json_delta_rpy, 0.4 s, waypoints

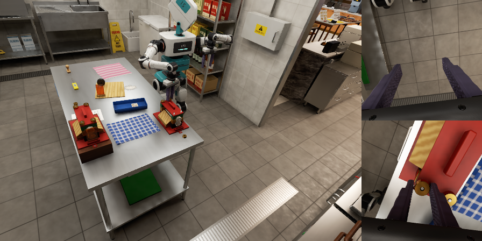R 565 -369 156, 1 -1 -100, 30 -95 1, 32. L 373 125 266, -1 0 -100, -1 100 0, 80. Base. Camera 1657 -1065 1005, -62 47 -63, 53 84 10

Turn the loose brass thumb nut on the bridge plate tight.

{"right": {"position": {"x": -4.2, "y": -8.0, "z": -0.4}, "rotation": {"roll": 0.6, "pitch": 0.5, "yaw": 0.9}, "grip": 0.24}, "left": {"position": {"x": -0.9, "y": 0.6, "z": 0.3}, "rotation": {"roll": -0.1, "pitch": -0.1, "yaw": -0.5}}, "base": {"forward": -0.3, "left": 0.2, "turn_left": 0.0}}
